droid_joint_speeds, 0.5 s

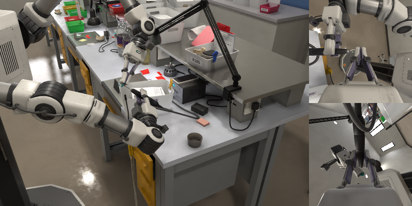R joints 82 -20 27 92 -101 8, 573 174 231, -47 86 18, -65 -19 -74, 20. L joints 139 13 106 51 -58 91, 525 150 297, -6 -78 -62, -67 -43 60, 1. Torso joints 711. Camera 908 -651 738, -28 81 -52, 95 32 -1

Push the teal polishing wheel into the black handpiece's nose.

[0.00, 0.00, 0.00, 0.00, 0.00, 0.00, 1.00, -0.02, 0.00, -0.04, 0.00, -0.03, 0.14, 1.00, 0.000]
